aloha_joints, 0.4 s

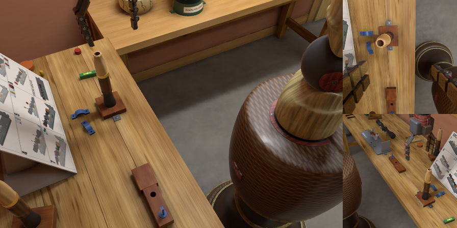R joints 35 2 23 91 0 64 46, 464 -306 1173, -1 0 -100, -99 -16 1, 110. Torso joints 261. Camera 521 362 1632, -19 -60 -77, -95 32 -1
[0.616, 0.034, 0.406, 1.594, 0.000, 1.114, 0.798, 0.84, 0.261]

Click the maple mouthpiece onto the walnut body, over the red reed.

done
